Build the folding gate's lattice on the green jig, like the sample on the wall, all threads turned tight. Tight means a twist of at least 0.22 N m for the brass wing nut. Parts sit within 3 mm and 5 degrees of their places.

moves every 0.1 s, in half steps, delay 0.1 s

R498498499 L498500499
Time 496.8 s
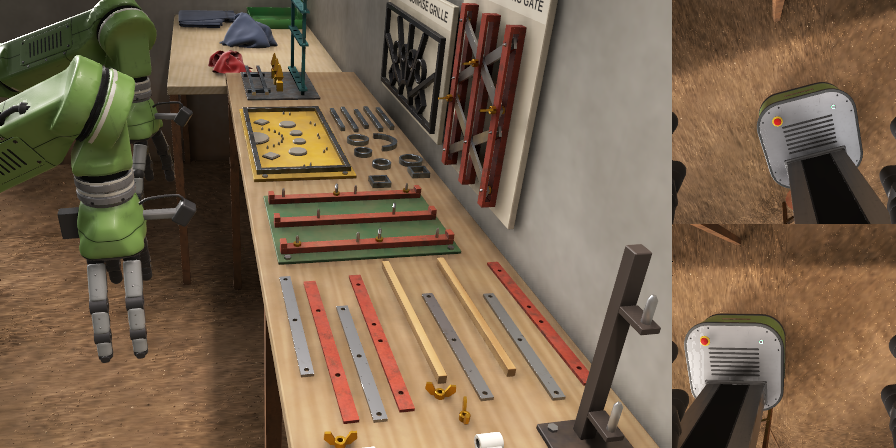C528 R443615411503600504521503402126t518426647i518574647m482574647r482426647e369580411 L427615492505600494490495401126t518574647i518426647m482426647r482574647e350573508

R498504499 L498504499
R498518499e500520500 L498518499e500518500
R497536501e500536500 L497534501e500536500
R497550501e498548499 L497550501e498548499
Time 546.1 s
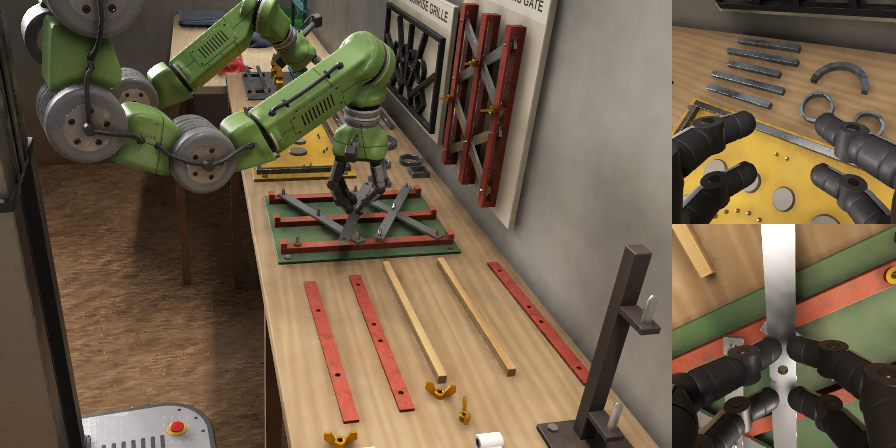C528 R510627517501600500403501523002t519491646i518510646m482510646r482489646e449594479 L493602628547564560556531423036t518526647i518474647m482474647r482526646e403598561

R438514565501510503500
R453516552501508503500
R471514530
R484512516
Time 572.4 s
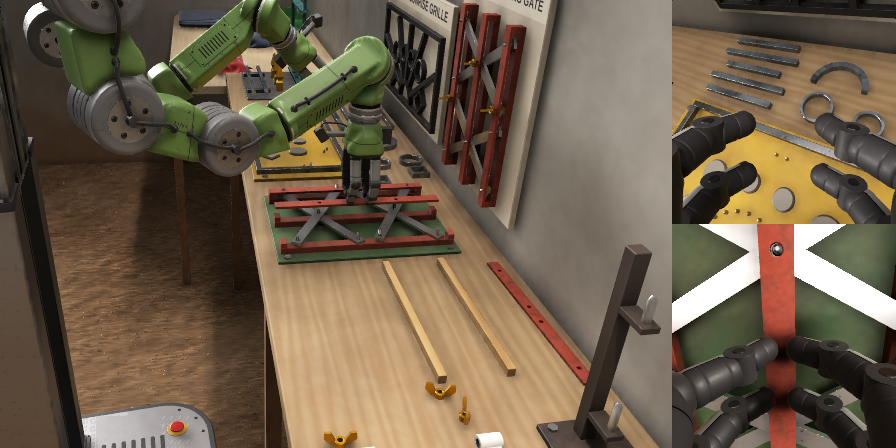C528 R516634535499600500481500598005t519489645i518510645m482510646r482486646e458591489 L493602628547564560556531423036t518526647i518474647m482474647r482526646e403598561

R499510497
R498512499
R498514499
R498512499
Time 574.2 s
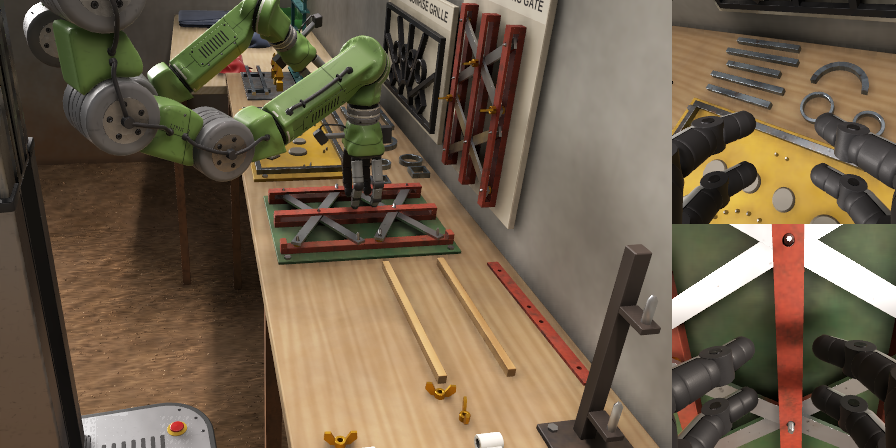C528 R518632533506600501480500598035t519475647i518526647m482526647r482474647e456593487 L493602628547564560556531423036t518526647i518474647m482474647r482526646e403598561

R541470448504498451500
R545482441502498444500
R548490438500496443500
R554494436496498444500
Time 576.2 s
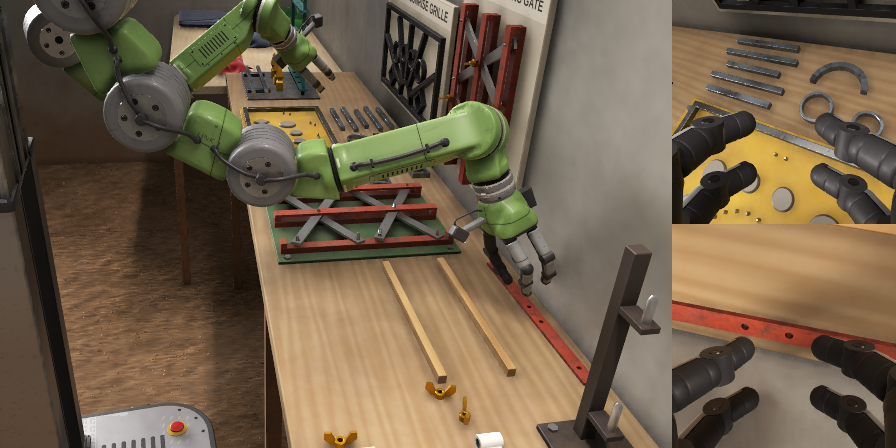C528 R580636467541591494468520593035t519475647i518525647m482525647r482475647e479590466 L494602628547564560556531423036t518526647i518474647m482474647r482526646e403598560

R498508499
hold
R497498501
hold
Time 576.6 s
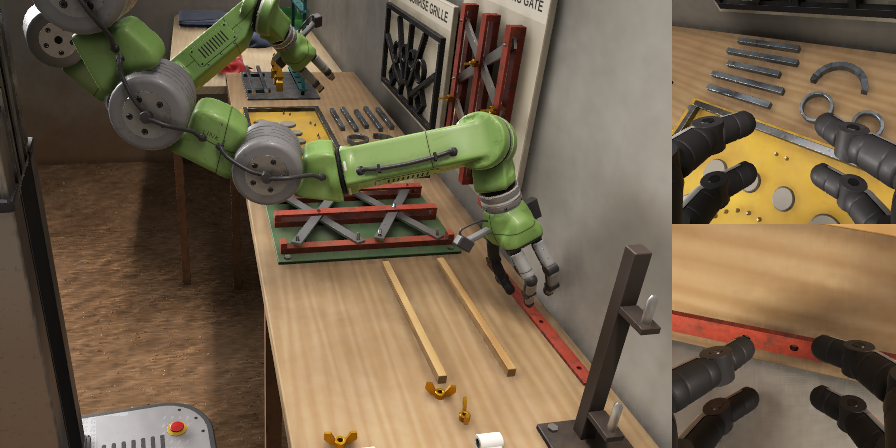C528 R581638467540591494468520593035t519475647i518525647m482525647r482475647e479590466 L493602628547564560556531423036t518526647i518474647m482474647r482526646e403598560

Rt500501500
Rt500510502i500497502m500497502r500503502
Rt500530501i500496506m500496506r500505506
Rt500548493i500489507m500489507r500511507
Rt500554482i500484505m500484505r500516505
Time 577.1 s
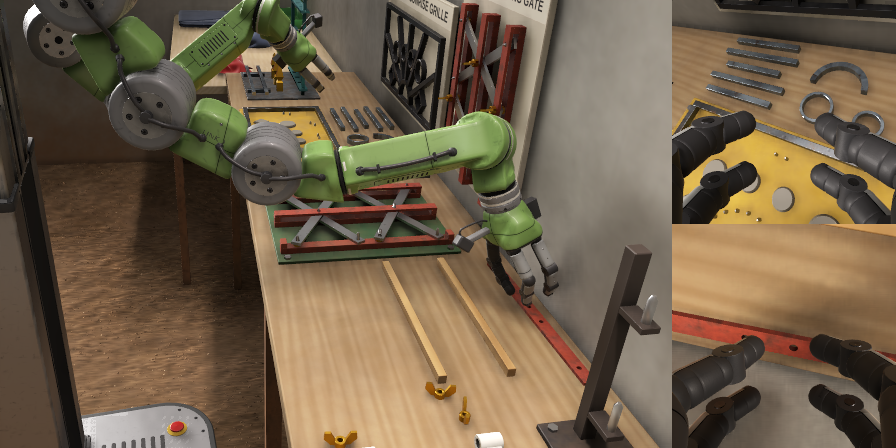C528 R581638467540591494468520593022t519486649i518524649m482524649r482476650e479590466 L493602628547564560556531423036t518526647i518474647m482474647r482526646e403598560

Ri500488503m500489503r500511503
Ri500487500m500493501
Rt500512491i500485499m500495500r500504500
Rt498508493i500482496m500495497r500505497
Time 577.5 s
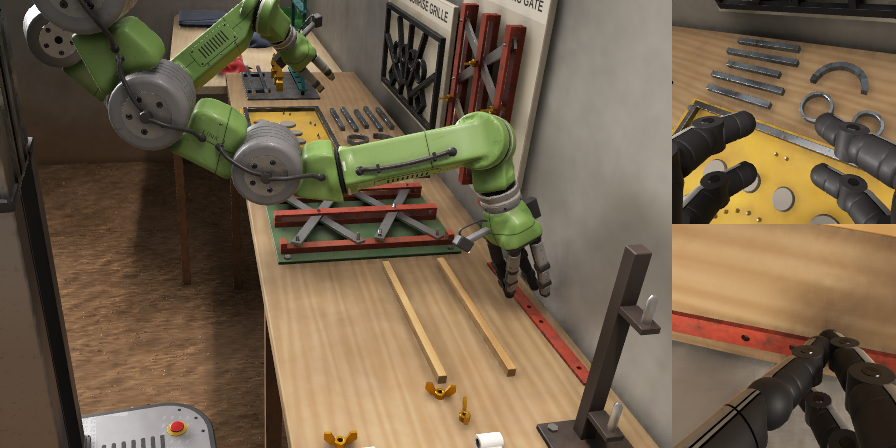C528 R581638467540591494468520593000t519522644i518531658m482512656r482488656e479590466 L493602628547564560556531423036t518526647i518474647m482474647r482526646e403598560

Rt492497499i500474484m500494485r500507486
Rt486487501i500478466m500498467r500504467
Rt486483501i500485459m500504459r500496459
Rt490482501i500491462m500505467r500494467
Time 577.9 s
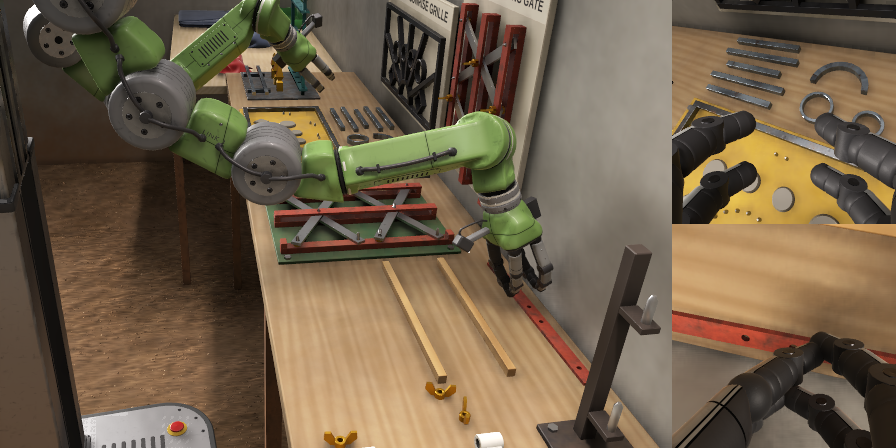C528 R581638467540591494468520593000t507512646i518516640m482506634r482495635e479590466 L493602628547564560556531423036t518526647i518474647m482474647r482526646e403598561

Rt496492499i500502480m500504486r500495482
Rt497495500m500504497r500496495
Rt498499500i500501497m500501497r500499498
R499500502i500500498
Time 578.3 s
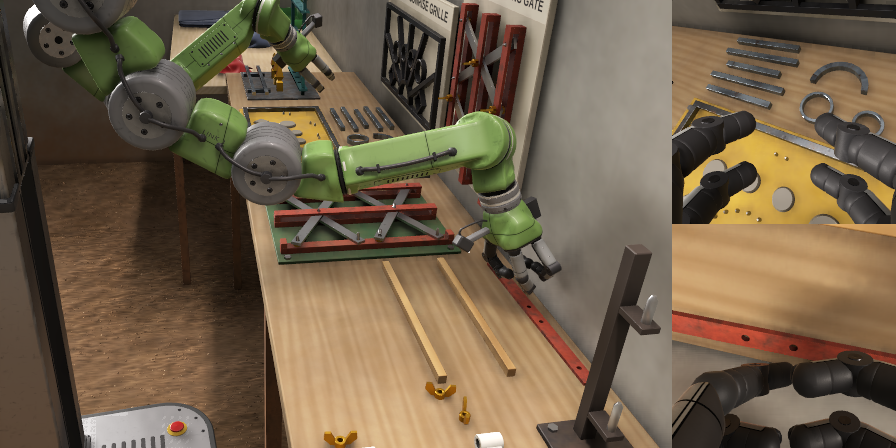C528 R581638467540591494468520593000t501499646i518512610m482511611r482489610e479590466 L493602628547564560556531423036t518526647i518474647m482474647r482526646e403598561

R503508503t500500501r500500499
R505518504t500498502
R505526504t500501500i500499500
R503526503t500502500i500499499
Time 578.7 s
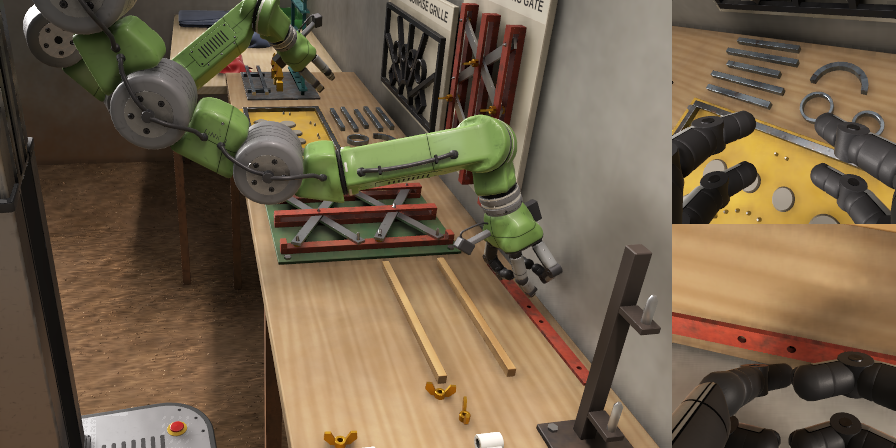C528 R582640467540591494468520593000t500498647i518512609m482511608r482489608e480590466 L493602628547564560556531423036t518526647i518474647m482474647r482526646e403598561

R501522503
R499514502500500500500
R498508499
R496506499
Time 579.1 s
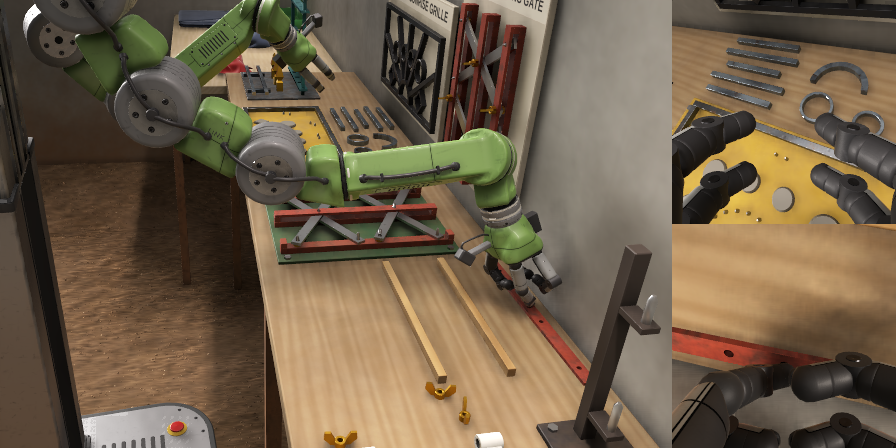C528 R582644468540591494468520593000t500500647i518511608m482511608r482489608e480590466 L493602628547564560556531423036t518526647i518474647m482474647r482526646e403598560

R491504497
R480502495t501499500
R467502493
R457502490
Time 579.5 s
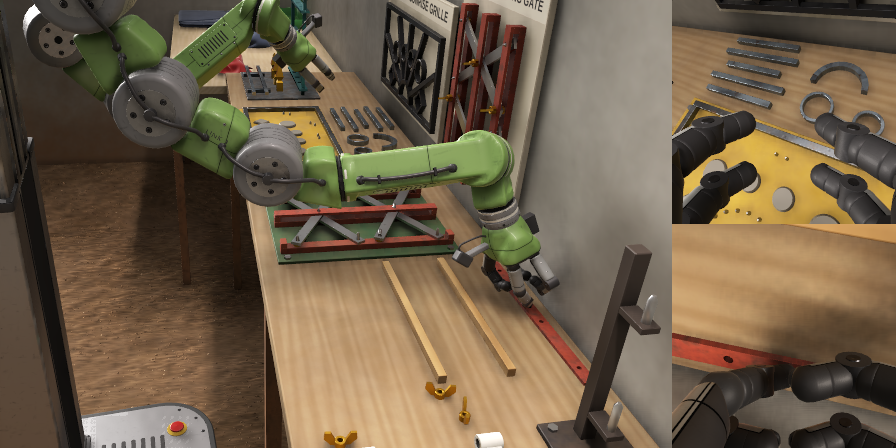C528 R580645467540591494468520593000t500500646i518511608m482511608r482489608e477592466 L493602628547564560556531423036t518526647i518474647m482474647r482526646e403598561

R451502490
R451502490
R459502490
R471502492
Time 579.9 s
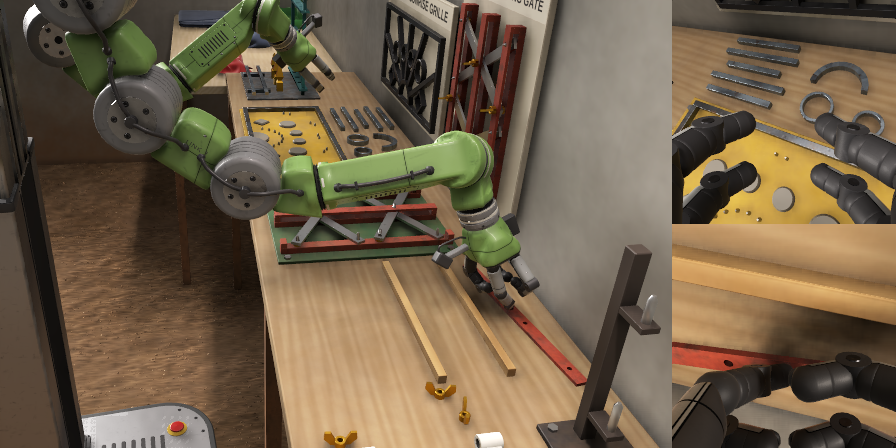C528 R573645466541591494468520593000t500499646i518511608m482511608r482489608e470596465 L493602628547564560556531423036t518526647i518474647m482474647r482526646e403598560

R484496497t501501501
R494490500
R498478499
R498468499
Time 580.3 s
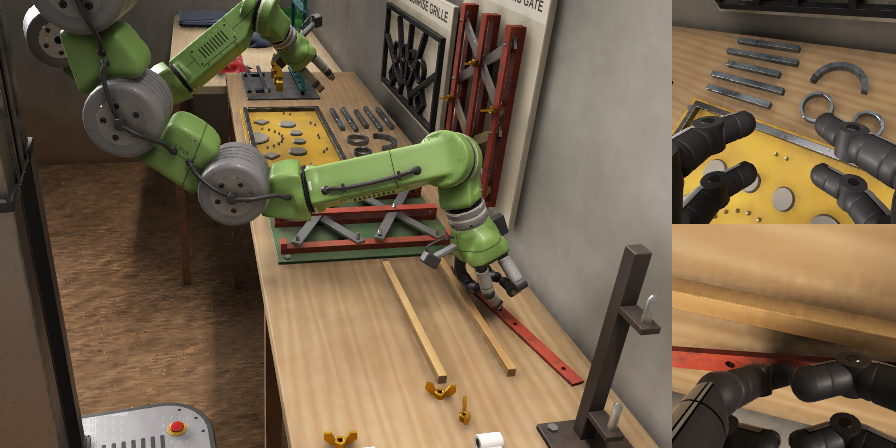C528 R569644465540591494468520593000t501500647i518511608m482511608r482489608e467598465 L493602628547564560556531423036t518526647i518474647m482474647r482526646e403599561

R498468499t500500499
R498476499t499500499
hold
hold
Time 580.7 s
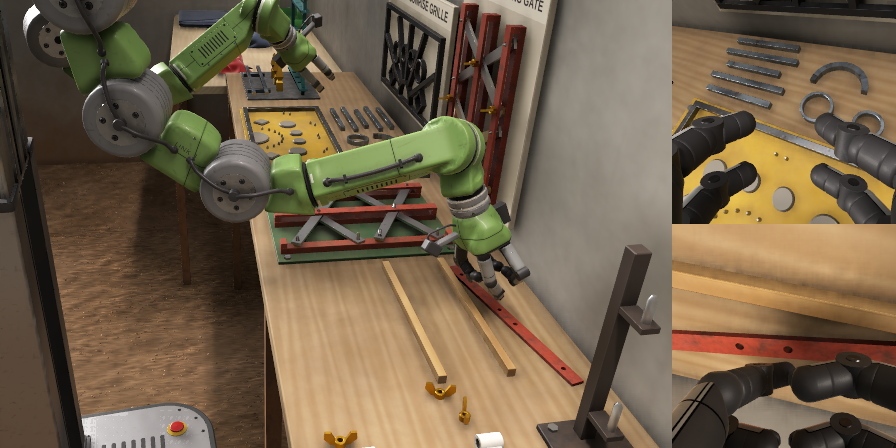C528 R569639465540591494468520593000t501500647i518511608m482511608r482489608e468597465 L493602628547564560556531423036t518526647i518474647m482474647r482526646e403598561

hold
R501492496504500506500
R504484495508500513500
R508476490514498522500
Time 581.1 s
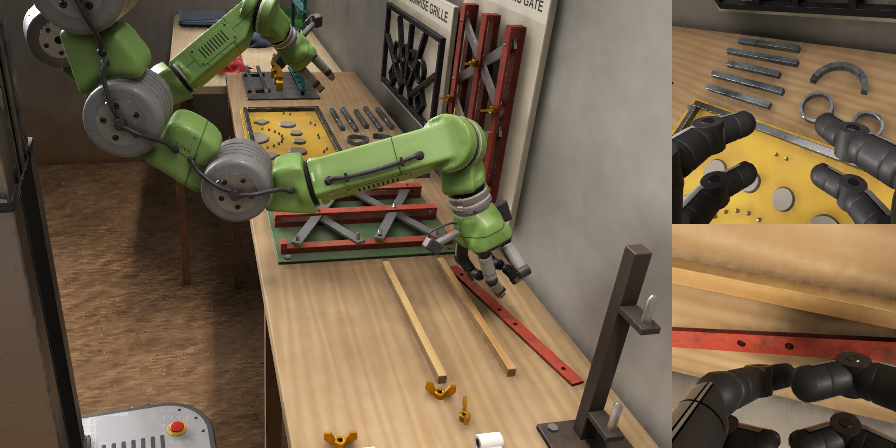C528 R569638465539592495468519593000t500500646i518511608m482511608r482489608e469596464 L493602628547564560556531423036t518526647i518474647m482474647r482526646e403598561

R508474488516496527500
R508474488515498524500
R505480491511498518500
R502488494507500511500
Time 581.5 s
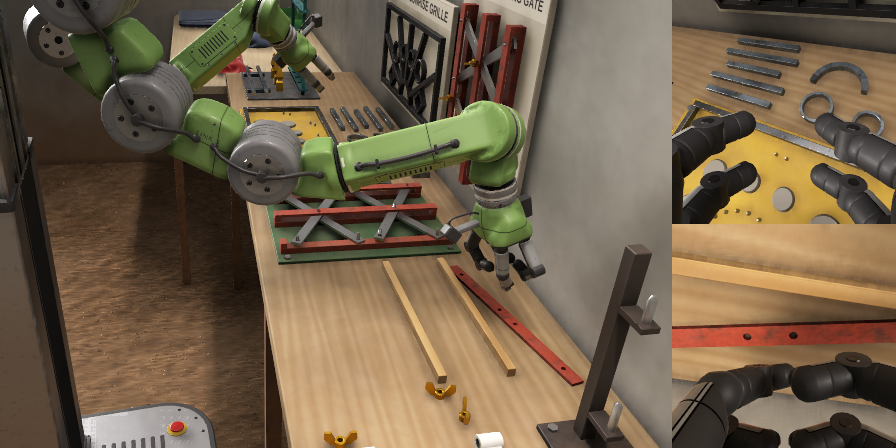C528 R571633463522597505465503593000t500500646i518511608m482511608r482489608e482585461 L494602628547564560556531423036t518526647i518474647m482474647r482526646e403598561

R498492499503500503500
hold
hold
hold
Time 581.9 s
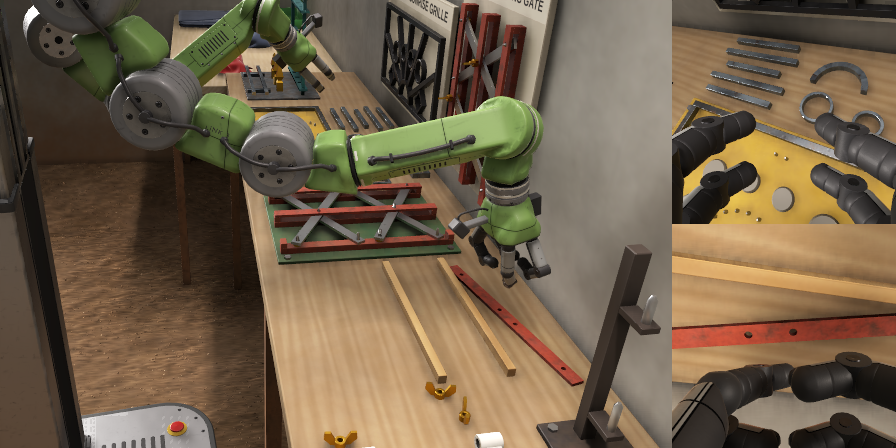C528 R571632462519598508464500593000t500500646i518511608m482511608r482489608e483584460 L493602628547564560556531423036t518526647i518474647m482474647r482526646e403598560

hold
hold
hold
R497498501
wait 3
Rt501496502i500501504m500501504r500499504
Rt505478507i500509522m500510522r500491521
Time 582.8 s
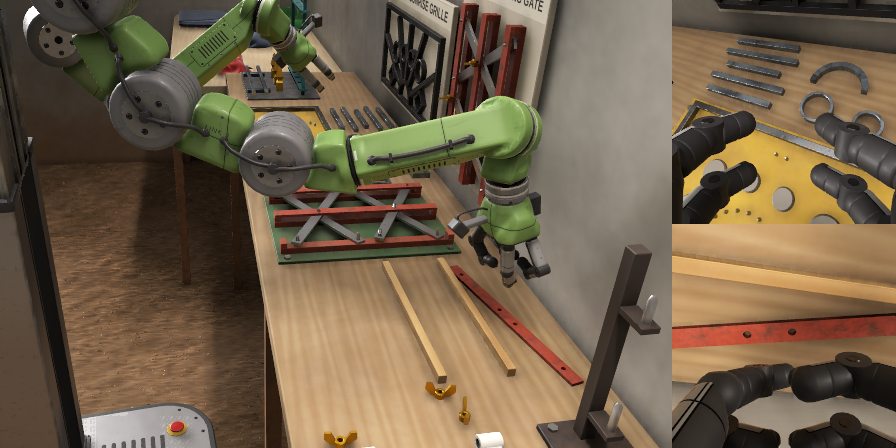C528 R571632463519598508464500593000t500500647i518512609m482511609r482489609e483584460 L493602628547564560556531423036t518526647i518474647m482474647r482526646e403598560

Rt511453507i500533537m500534537r500467537
Rt513442501i500549533m500550533r500450533
Rt511451494i500551515m500551515r500449515
Rt508470493i500532502
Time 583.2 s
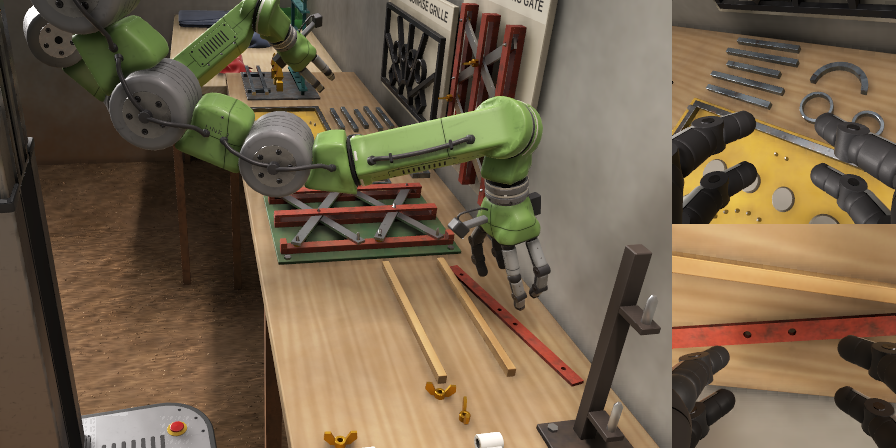C528 R571632463519598508464500593103t513440652i518559648m482559649r482441649e483584460 L493602628547564560556531423036t518526647i518474647m482474647r482526646e403598560

Rt505486495i500515498m500515498r500485498
hold
Rt501499499
Rt500506500i500494500m500494500r500507500
Rt500511500i500489500m500488500r500512500
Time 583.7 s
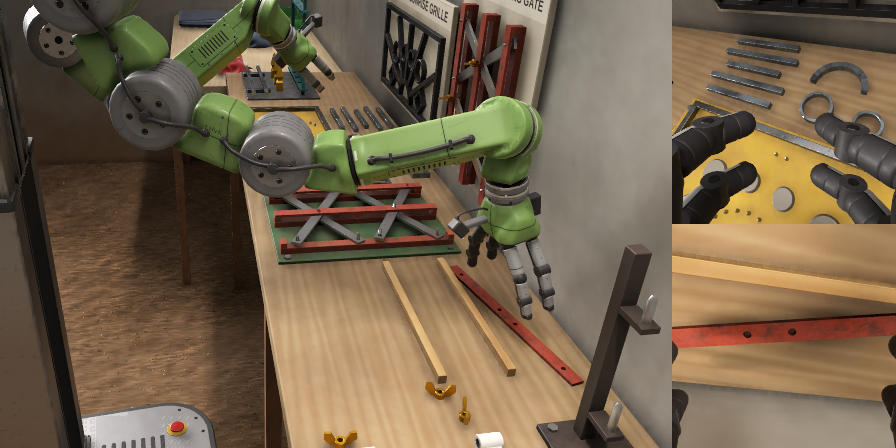C528 R571632463519598508464500593126t518426647i518573647m482574646r482426647e483584460 L493602628547564560556531423036t518526647i518474647m482474647r482526646e403598561

Rt500512500i500489500m500488500r500511500
R498500499499500502500t500509500i500489500m500489500r500511500
R496500499499504502500t500506500i500489500m500489500r500511500
R496500499501508503500t500505500i500489500m500489500r500511500
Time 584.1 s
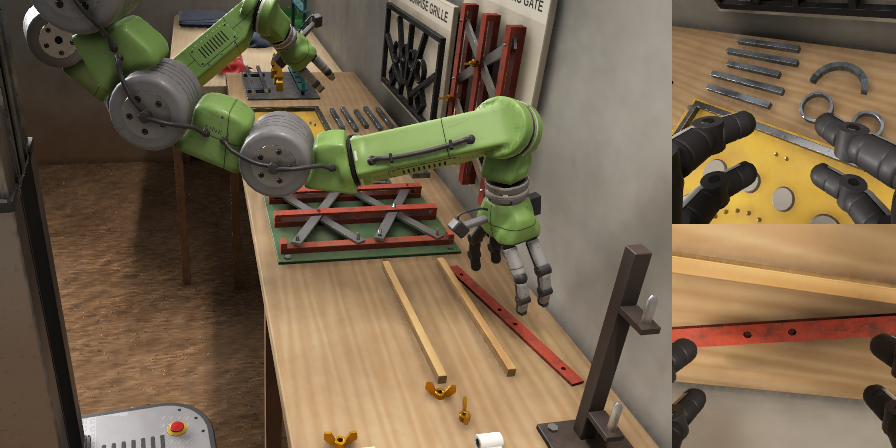C528 R571633462519598507464500593105t518439647i518560647m482560647r482440647e483584460 L493602628547564560556531423036t518526647i518474647m482474647r482526646e403598561

R496500499501512503500t500505500i500489500m500489500r500511500
R498500499501516504500t500507500i500489500m500489500r500511500
R498502499502520505500t500508500i500489500m500489500r500511500
R498500499502522505500t500509500i500489500m500488500r500511500
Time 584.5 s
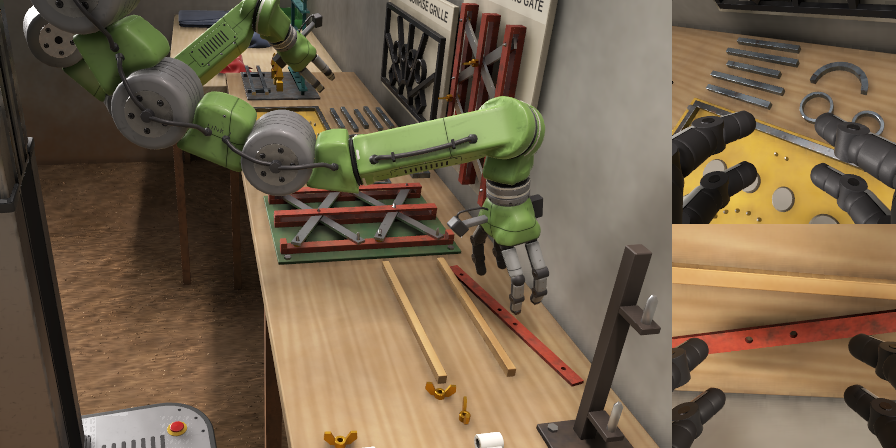C528 R571633462517598506474498596081t518448647i518545647m482545647r482455647e484583461 L493602628547564560556531423036t518526647i518474647m482474647r482526646e403598560

R497500497502526505500t500509500i500488500m500488500r500512500
R496500499502530505500t500509500i500488500m500488500r500512500
R496502499502532505500t500508500i500494500m500495500r500506500
R496502499502534505500t500511500i500494500m500494500r500506500
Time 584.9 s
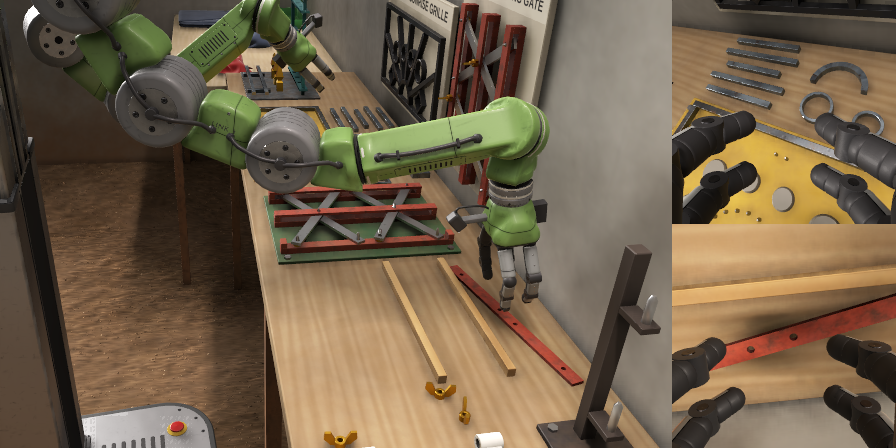C528 R571634462515599506490496599059t518458647i518533647m482532647r482467647e485583461 L493602628547564560556531423036t518526647i518474647m482474647r482526646e403598560

R497502497504536508500t500512500
R497502497504538508500t500503499i500493499m500493499r500507499
R497502497502538507500t500511497i500482495m500482495r500518495
R496502499502538505500t500503499i500497499m500498499r500503499
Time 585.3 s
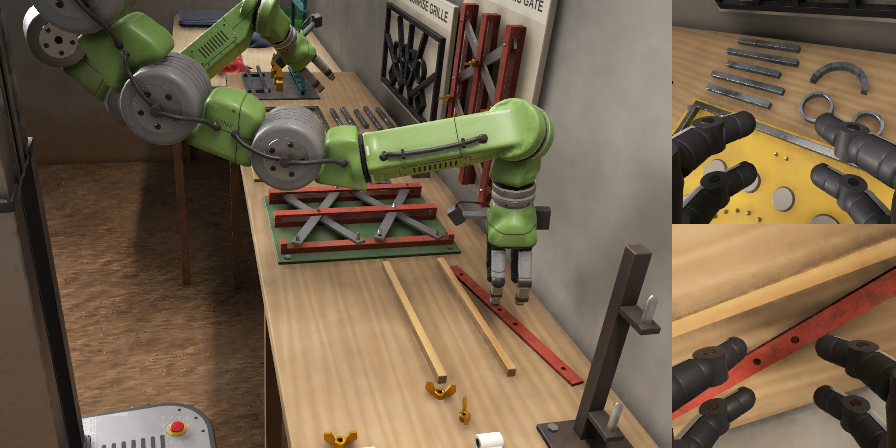C528 R570634461511599505516494599041t518470647i518527647m482526647r482473647e487581461 L493602628547564560556531423036t518526647i518474647m482474647r482526646e403598560

R496502499502540505500t500510499i500492498m500492498r500508498
R497502497502542505500t500499501i500509502m500509502r500491502
R497502497500540506500t500498501
R497504497500540506500m500508502
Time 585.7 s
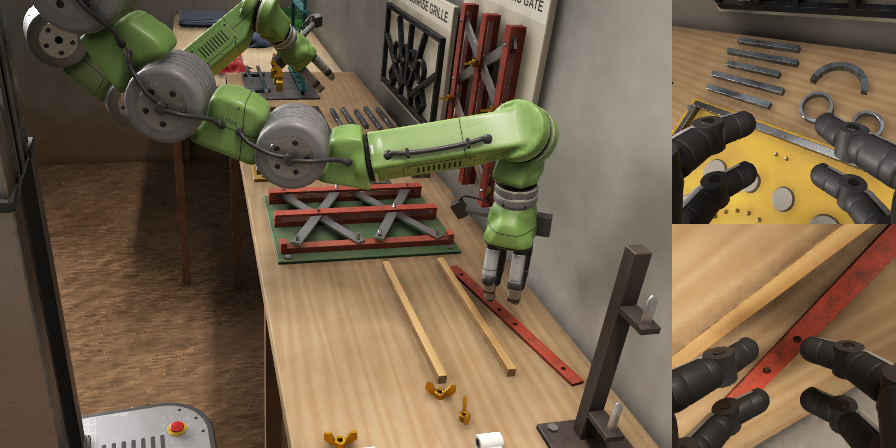C528 R570635461508600503547493588029t518476646i518521645m482521645r482479645e488580461 L493602628547564560556531423036t518526647i518474647m482474647r482526646e403598560

R498502499501540504500
R498504499501538504500
R498502499501536504500
R499502497501534504500
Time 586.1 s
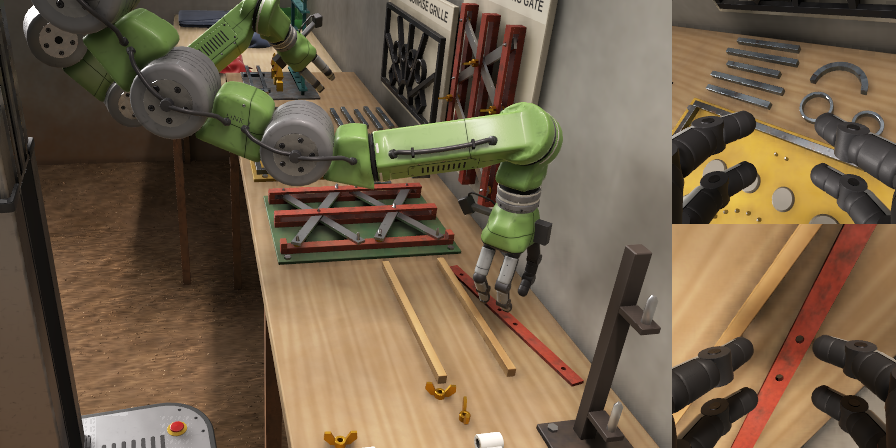C528 R570636460505600502569496572036t518474647i518526646m482526647r482474646e490579461 L493602628547564560556531423036t518526647i518474647m482474647r482526646e403598560

R499502497499532504500
R503502499499530504500
R502502501499528504500
R502502501499524502500
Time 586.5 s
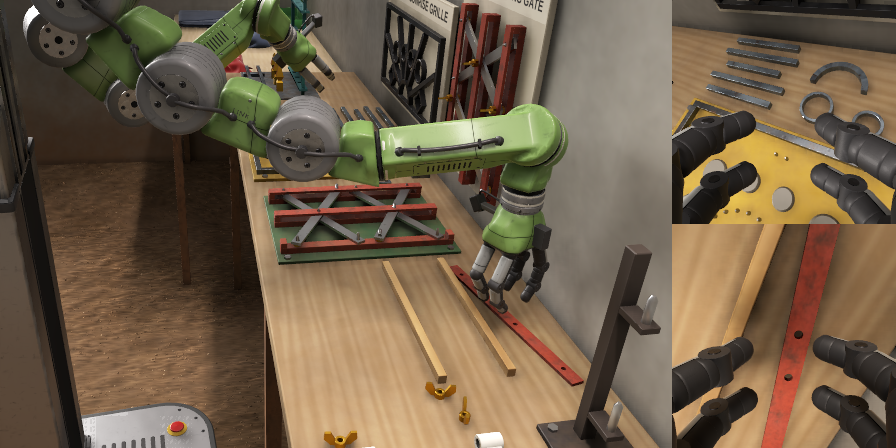C528 R570637460502600501582498557036t518474647i518526646m482526647r482474646e492578461 L493602628547564560556531423036t518526647i518474647m482474647r482526646e403598560

R502502501499520502500
R504502501499518502500
R504502499500514500500
R504502499500508500500
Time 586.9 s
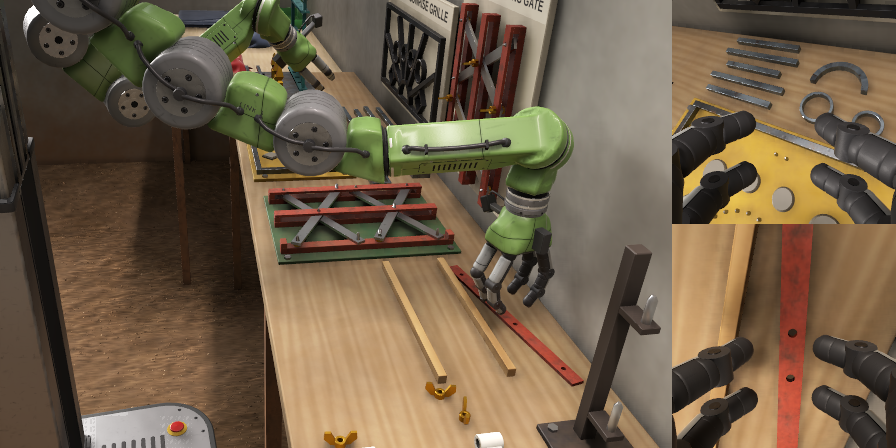C528 R571638460500600500590500543036t518474647i518526646m482526647r482474646e494576461 L493602628547564560556531423036t518526647i518474647m482474647r482526646e403598560

R502500501500504500500
hold
R497500501
hold
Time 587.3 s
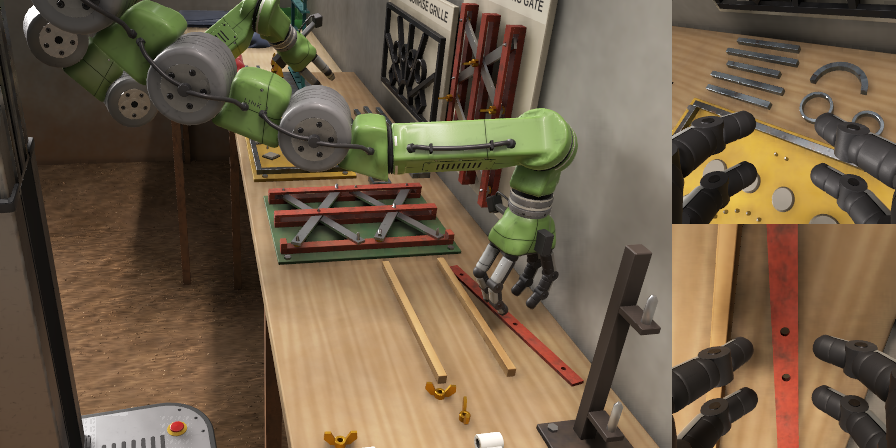C528 R572639460500600500592500539036t518474647i518526646m482526647r482474646e495574461 L493602628547564560556531423036t518526647i518474647m482474647r482526646e403598560

hold
R498508499t500505500i500496500m500495500r500504500
R500518500
R500526500t500505500i500496500m500495500r500504500
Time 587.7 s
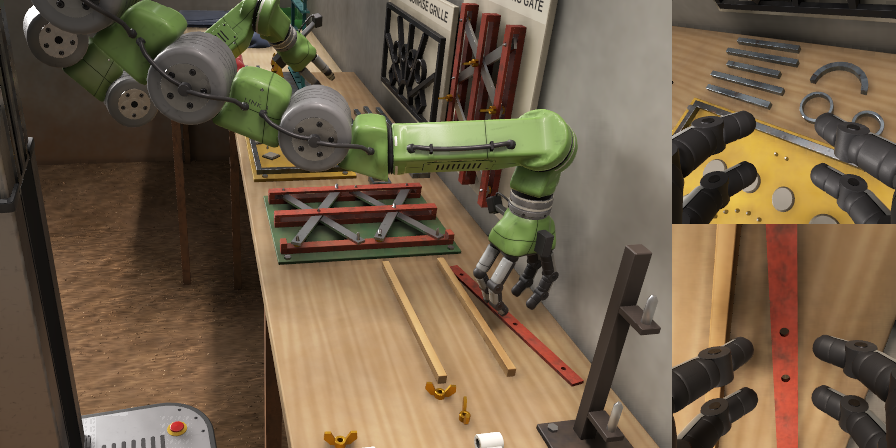C528 R573639460500600500592500539035t518475647i518525646m482525647r482475646e495574461 L493602628547564560556531423036t518526647i518474647m482474647r482526646e403598560

R498526499t500505500i500496500m500495500r500504500
R496520501t500505500i500496500m500495500r500504500
R498510499t500505500i500496500m500495500r500504500
R497504501t500505500i500496500m500495500r500504500
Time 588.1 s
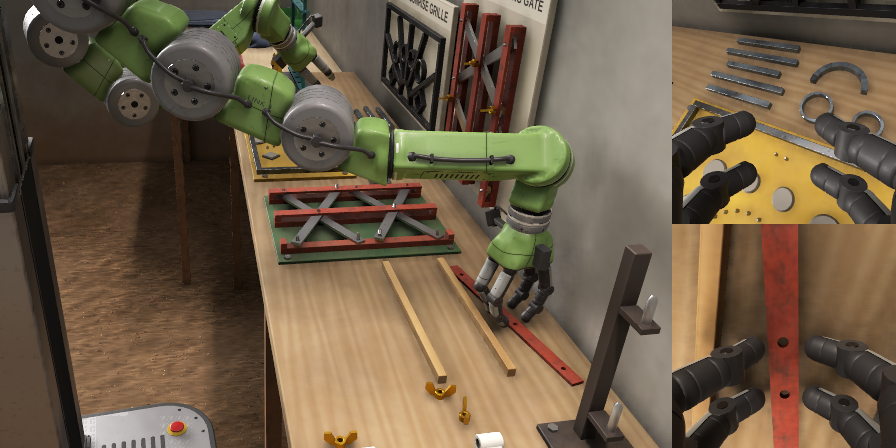C528 R573645460500600500592500539022t518482647i518520646m482519647r482480646e496574461 L494602628547564560556531423036t518526647i518474647m482474647r482526646e403598560

Rt500505500i500496500m500495500r500504500
Rt500499500i500496500m500495500r500504500
Ri500496500m500499499r500504500
Ri500495500m500500499r500504500
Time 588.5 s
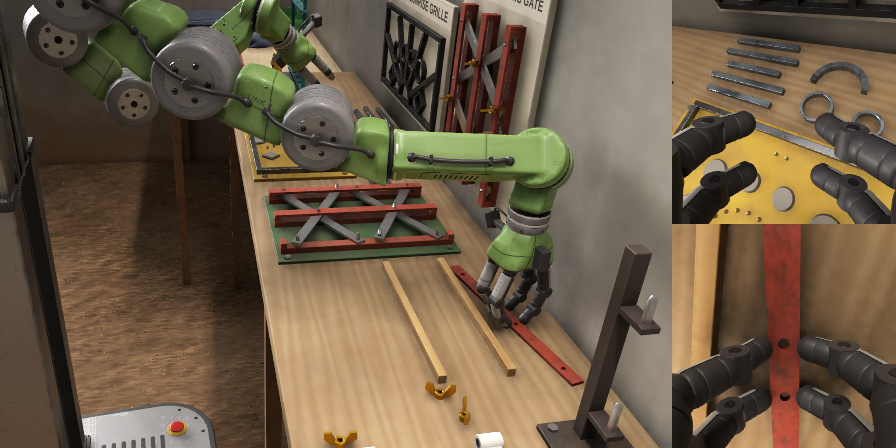C528 R573645460500600500592500540015t518485647i518515646m482515647r482485646e496574461 L493602628547564560556531423036t518526647i518474647m482474647r482526646e403598560

Rt500502500i500499500m500497499r500501500
Rt500508498i500492497m500489497r500508497
hold
Rt500506498m500491497r500508497
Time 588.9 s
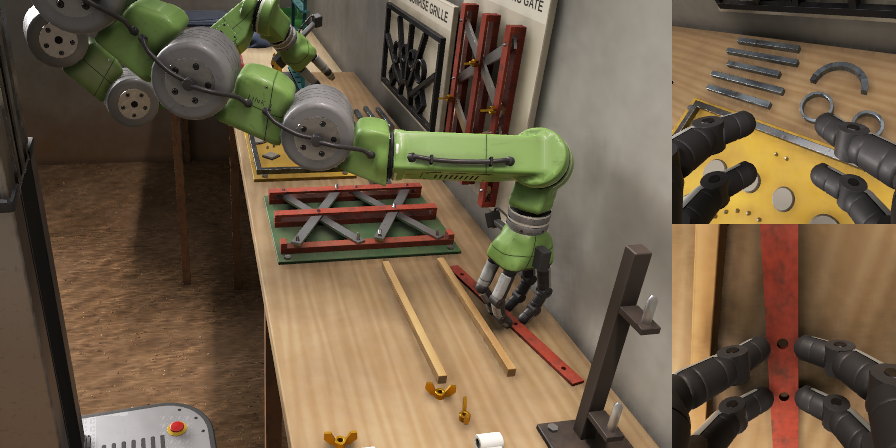C528 R573645460500600500592500539010t518487646i518512646m482512646r482486646e496574461 L493602628547564560556531423036t518526647i518474647m482474647r482526646e403598560

R496502499t500504498i500494497m500492497r500508497
R496494499t500504498i500493497m500490496r500509497
R494482500i500491497m500489496r500510496
R489462507500494500500t500506498i500490496m500488495r500512495
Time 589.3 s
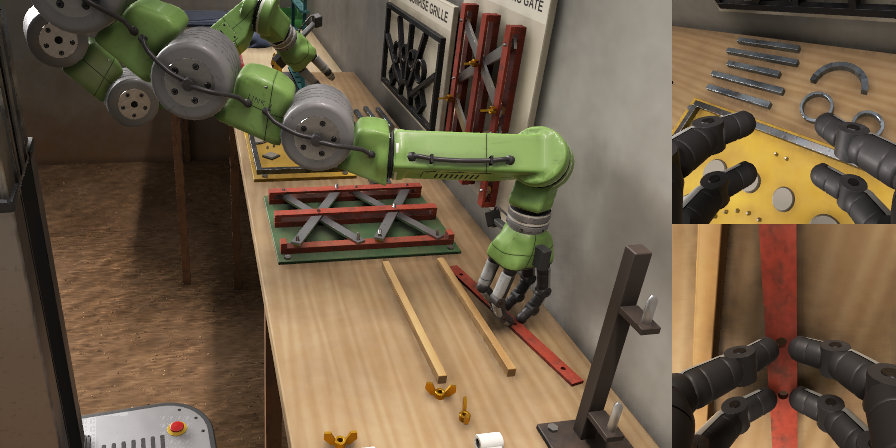C528 R573644460499600500592500539005t518490645i518511645m482510646r482487646e496575461 L494602628547564560556531423036t518526647i518474647m482474647r482526646e403599561

R482440515499488497500t500507497i500489495m500487494r500513494
R467432529500478500500i500488494m500486493r500515493
R454436541500470500500t500504498i500491496m500485493r500516493
R443450555499460502500t500505498i500491496m500483492r500518492
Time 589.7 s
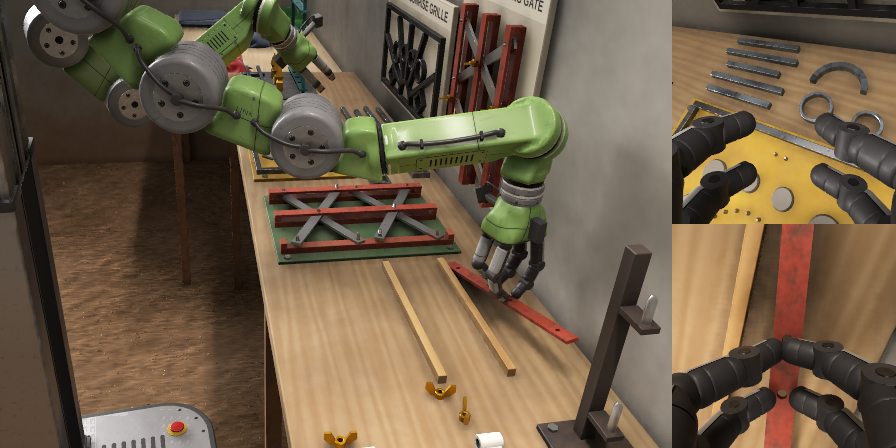C528 R569634464500600500587500549000t518493644i518506643m482507645r482489645e492578463 L493602628547564561556531423036t518526647i518474647m482474647r482526646e403598560

R435466560499452502500t500507497i500488495m500487494r500514494
R431480565499448502500t500509497i500487494m500486494r500515494
R429488565499448502500t500499503i500502503m500502503r500499503
R429494565499448502500t500499503i500501503m500501503r500500503
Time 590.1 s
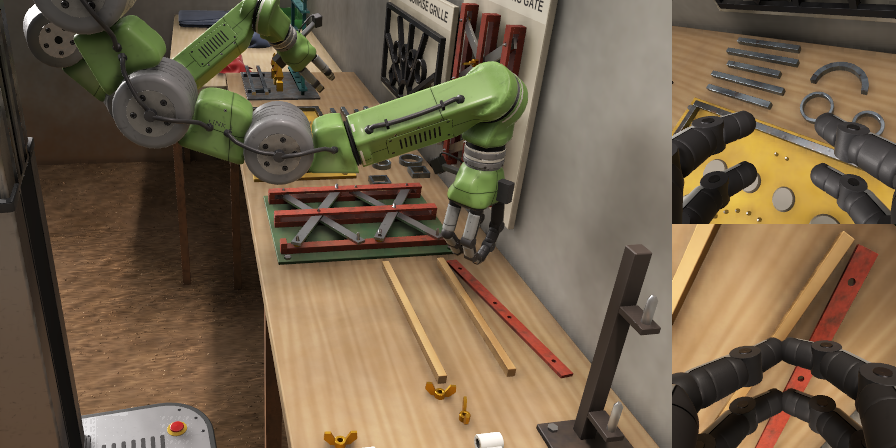C528 R556627476501600500567499575000t518494644i518505644m482504644r482493644e482583468 L493602628547564561556531423036t518526647i518474647m482474647r482526646e403598561

R429496567501448503500t500501501m500500502
R436498558501454503500i500498499m500498499r500503499
R463500534499474502500t500513494i500483491m500482491r500518491e475492511 Le502502501
R488500511t500522488i500470482m500470481r500531481
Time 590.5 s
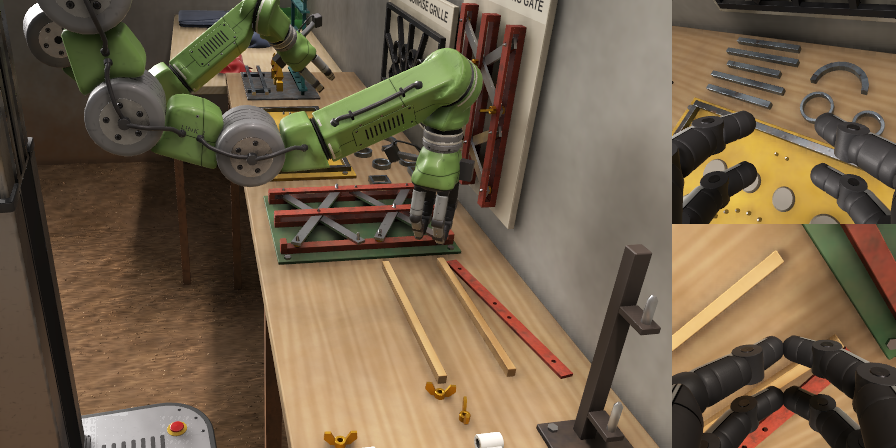C528 R543626489501600500539499592000t518493647i518507646m482506646r482493647e471586472 L493602628547564560556531423036t518526647i518474647m482474647r482526646e403598561

Rt500523486i500468479m500468478r500533478
Rt500516491i500477487m500478486r500523486
Rt500508495i500487494m500487493r500513493
Rt500501499i500498499m500498499r500503498
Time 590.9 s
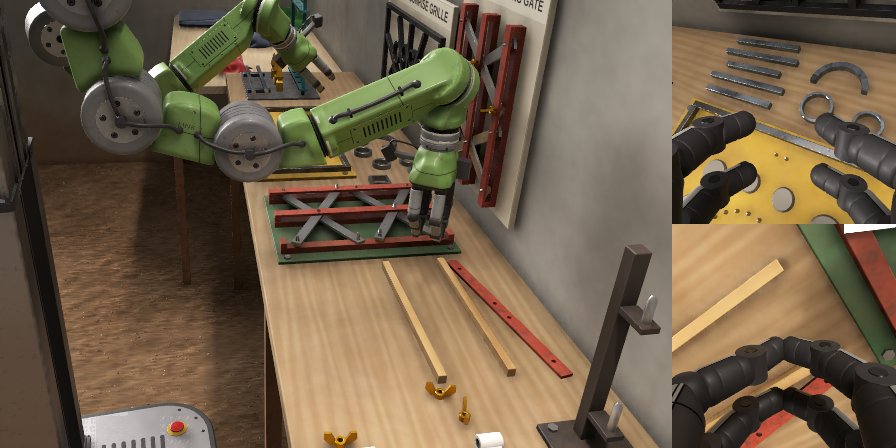C528 R543627489500600500538500593000t518495646i518505645m482504645r482494646e470585473 L494602628547564560556531423036t518526647i518474647m482474647r482526646e403599561

Rt500500499i500499499m500499499r500501499
R502498494500504500500t500495500i500505500m500505500r500496500
R510500489500510500500t500485501i500515501m500516501r500486501
R522502480500518500500t500480501i500521502m500522501r500480501
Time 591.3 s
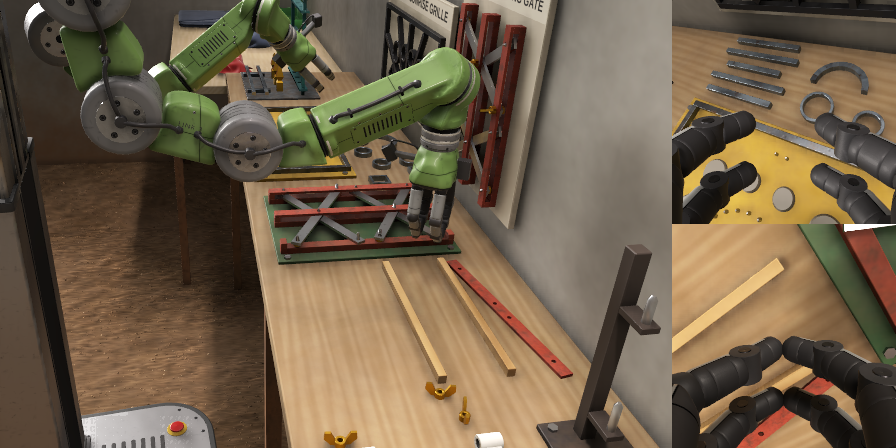C528 R544627488500600500541500591007t518488646i518511646m482510646r482489646e471585473 L493602628547564560556531423036t518526647i518474647m482474647r482526646e403599561

R531504472500526500500t500484500i500518501
R540504463500534500500i500510500r500490500
R546506457501540498500t500498500
R550506454501542498500i500501500m500501500r500499500
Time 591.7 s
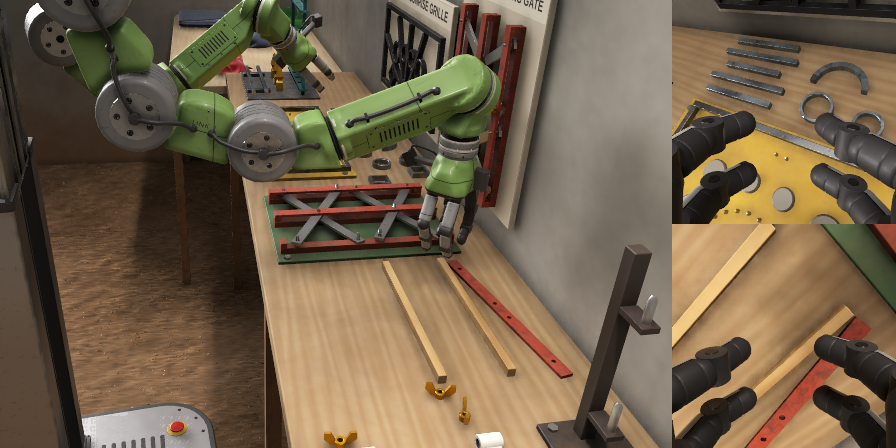C528 R552628481500600500560500580040t518472646i518528647m482528647r482472647e478583470 L493602628547564560556531423036t518526647i518474647m482474647r482526646e403599561

R549508455501542498500
R549508455501542498500t500501500i500499500m500499500r500501500
R549510455501542498500
R546516457499540497500t500501500r500501500
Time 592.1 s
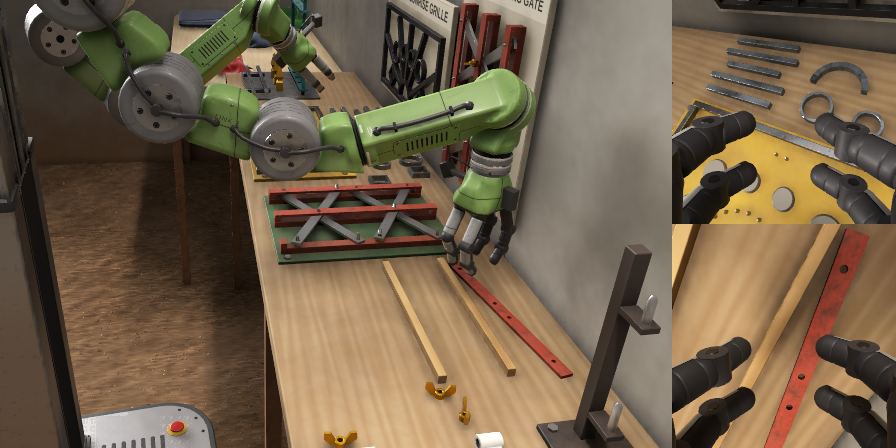C528 R561630473500600500579500562039t518473647i518528647m482528647r482472647e484581468 L493602628547564560556531423036t518526647i518474647m482474647r482526646e403599561

R543524460498538499500m500499500
R534530467501532498500
R525530477501524498500
R513528487501512498500
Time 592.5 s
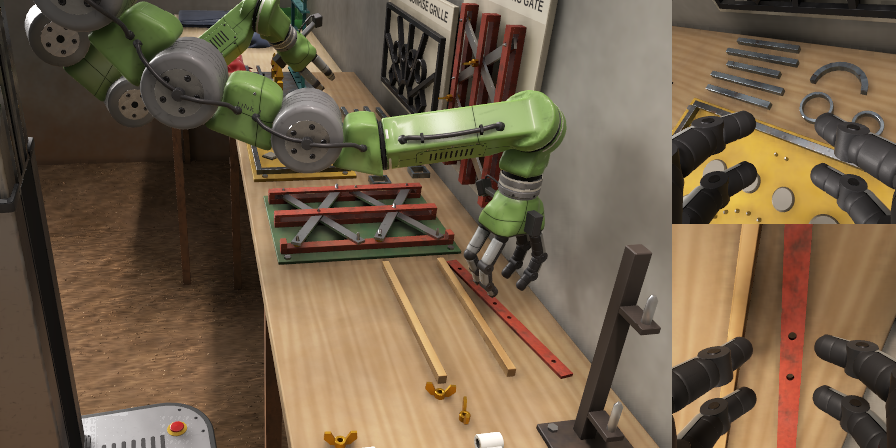C528 R570635465499600500592500540038t518473647i518527647m482527647r482473647e492576464 L494602628547564560556531423036t518526647i518474647m482474647r482526646e403599561

R504518493499506497500
R499510497
hold
hold
